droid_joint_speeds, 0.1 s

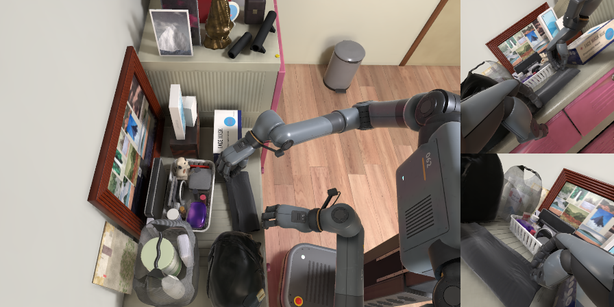R joints 15 35 -28 110 46 -49 4, 584 -94 1136, 13 29 -95, 78 56 28, 4, tips 17 37 123, 24 57 124, 6 57 124, -14 58 121. L joints 24 40 -79 129 -26 -91 94, 413 21 1138, 32 -5 -95, -94 -9 -32, 35, tips 17 -21 124, 26 -72 124, 6 -72 124, -15 -72 121. Torso joints 924. Camera 494 361 2058, 10 -50 -86, -97 -22 2

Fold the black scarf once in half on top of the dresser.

[-0.02, 0.01, 0.00, 0.03, -0.01, 0.00, 0.01, 0.96, 0.000, 0.000, 0.000, 0.000, 0.000, 0.000, 0.000, 0.000, 0.000, 0.000, 0.000, 0.000, -0.04, 0.00, -0.02, -0.17, -0.06, 0.15, 0.09, 0.64, 0.000, 0.000, 0.000, 0.000, 0.000, 0.000, 0.000, 0.000, 0.000, 0.000, 0.000, 0.000, 0.000]
